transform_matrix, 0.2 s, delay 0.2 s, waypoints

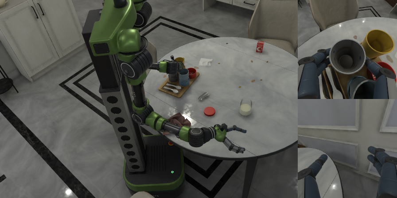R 554 -395 989, 92 -28 -26, -29 -96 0, 100, tips 0 -59 145, 12 58 146, -12 58 146. L 226 357 866, -29 65 -70, 91 42 0, 61, tips 0 39 145, 12 -40 147, -12 -39 147. Base. Camera 277 -1228 2188, -12 70 -71, 99 2 -15
right matrix: 0.246 -0.294 0.924 0.554 -0.075 -0.956 -0.284 -0.395 0.966 0.001 -0.257 0.989; gripper: 0.100; thumb: 0.000 -0.059 0.145; index: 0.012 0.058 0.146; middle: -0.012 0.058 0.146
left matrix: -0.294 0.909 -0.294 0.226 0.638 0.416 0.648 0.357 0.712 0.003 -0.702 0.866; gripper: 0.061; thumb: 0.000 0.039 0.145; index: 0.012 -0.040 0.147; middle: -0.012 -0.039 0.147
base: 0.000 0.000 0.000

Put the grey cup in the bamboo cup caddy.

right matrix: 0.246 -0.294 0.923 0.554 -0.075 -0.956 -0.285 -0.395 0.966 0.001 -0.257 0.989; gripper: 0.099
left matrix: -0.296 0.908 -0.296 0.227 0.639 0.419 0.645 0.357 0.710 0.001 -0.704 0.854; thumb: 0.000 0.040 0.145; index: 0.012 -0.041 0.147; middle: -0.012 -0.040 0.147
